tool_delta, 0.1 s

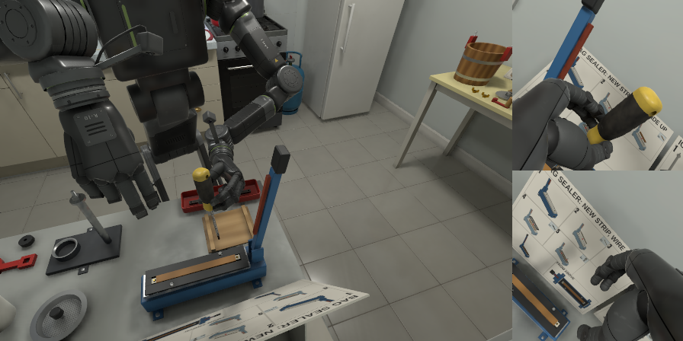R -184 284 271, -9 98 15, 52 18 -84, 52, tips 15 13 124, 24 80 125, 6 81 125, -10 40 66, -21 40 59. L -104 419 362, -45 12 -89, -88 11 46, 18, tips 15 -30 124, 24 -63 125, 6 -64 125, -10 -43 56, -22 -42 51. Base. Camera 659, -1 68 74, 100 1 0

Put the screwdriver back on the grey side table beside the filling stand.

R452500491500493463499t500500500i500500500m500501500r500500500l500500501 L504526475479505516485t501483495i499507498m499509497r500501500l501500500 B500500500
